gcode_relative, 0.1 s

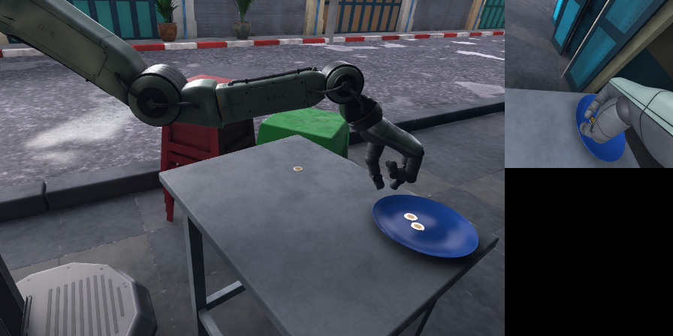R 800 -372 765, 6 -6 -100, 83 -55 9, 2, tips 20 41 148, 21 72 150, 8 52 89, -13 48 79. Camera 260 -750 1124, 40 77 -50, 89 -45 3

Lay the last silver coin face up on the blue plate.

G91 G1 X-5.5 Y14.2 Z0.0 A0.3 B0.5 C3.7 S0.0
M100 (thumb) -0.2 -12.4 4.4
M100 (index) -1.1 11.5 4.5
M100 (middle) 0.0 -0.4 4.4
M100 (ring) 0.0 -0.4 4.4
